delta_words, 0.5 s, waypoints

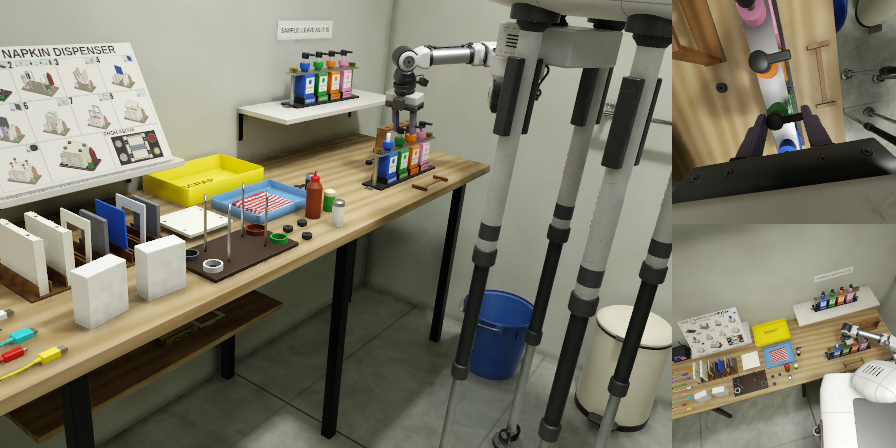R 248 414 1859, 12 98 16, 81 0 -59, 47. Base. Camera 581, 3 38 93, 100 -8 0

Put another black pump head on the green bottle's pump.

R up 1 away 1 tipaway 0 open 13 B500500500
